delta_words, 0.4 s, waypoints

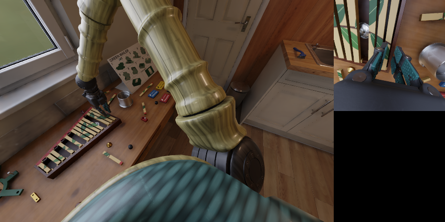R -396 578 498, 0 100 1, 54 -1 84, 21. Base. Head -46 49. Camera 1394, 0 76 65, 100 0 0

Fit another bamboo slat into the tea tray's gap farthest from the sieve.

R left 30 up 10 away 84 tipaway 2 cw 34 tipleft 3 B500500500
